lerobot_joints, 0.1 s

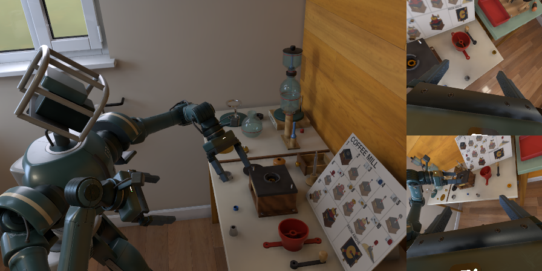R joints 67 40 -23 136 -94 89 53, 362 -78 354, 45 70 -55, 63 -69 -37, 110. L joints 68 66 -46 126 -103 78 37, 468 223 251, 59 -31 -75, -35 -93 11, 110. Torso joints 343. Base. Camera 727 -699 933, -32 81 -50, 94 33 -6
{"right_j1.pos": 67.5, "right_j2.pos": 39.5, "right_j3.pos": -23.2, "right_j4.pos": 135.9, "right_j5.pos": -93.7, "right_j6.pos": 89.0, "right_j7.pos": 52.9, "right_grip.pos": 100, "left_j1.pos": 68.5, "left_j2.pos": 66.0, "left_j3.pos": -46.0, "left_j4.pos": 125.5, "left_j5.pos": -102.6, "left_j6.pos": 77.9, "left_j7.pos": 37.1, "left_grip.pos": 100, "t1.pos": 343.1, "forward.pos": 0.0, "left.pos": 0.0, "turn_left.pos": 0.0}

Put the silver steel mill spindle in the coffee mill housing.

{"right_j1.pos": 67.5, "right_j2.pos": 39.6, "right_j3.pos": -23.2, "right_j4.pos": 135.9, "right_j5.pos": -93.7, "right_j6.pos": 89.0, "right_j7.pos": 52.9, "right_grip.pos": 100, "left_j1.pos": 69.3, "left_j2.pos": 65.7, "left_j3.pos": -47.3, "left_j4.pos": 125.7, "left_j5.pos": -106.1, "left_j6.pos": 80.4, "left_j7.pos": 36.2, "left_grip.pos": 100, "t1.pos": 343.1, "forward.pos": 0.0, "left.pos": 0.0, "turn_left.pos": 0.0}
